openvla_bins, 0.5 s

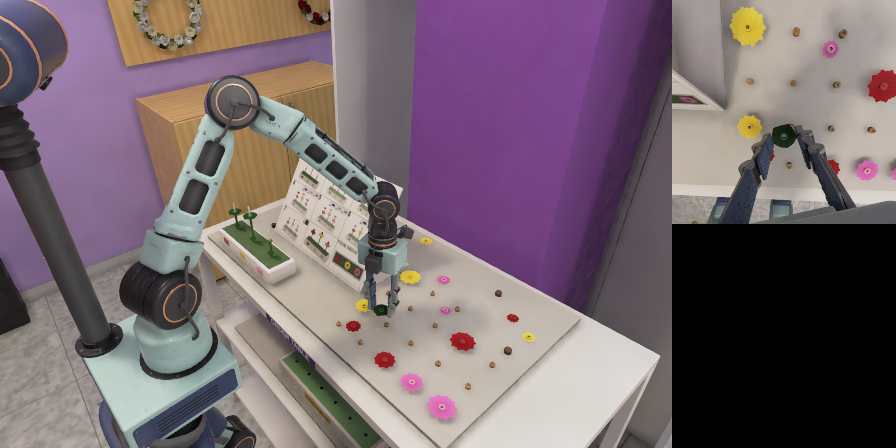R 109 191 1087, 4 85 53, 84 26 -48, 39. Base. Camera 819, -4 -85 -53

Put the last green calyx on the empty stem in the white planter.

66 69 146 129 128 128 66 128 128 128
